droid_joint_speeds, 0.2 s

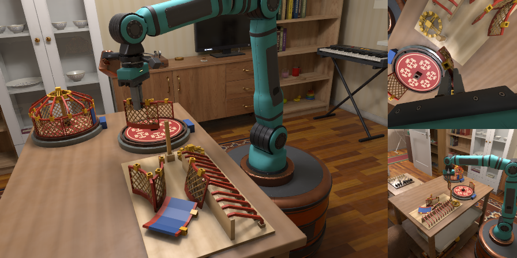R joints 25 4 95 1 80 55, 653 -255 202, 1 0 -100, 98 19 1, 7. Base. Camera 1317 313 489, -80 -45 -40, -47 88 -6

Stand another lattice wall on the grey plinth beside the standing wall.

[0.34, -0.11, 0.09, -0.03, 0.02, 1.27, 1.00, 0.000, 0.000, 0.00]
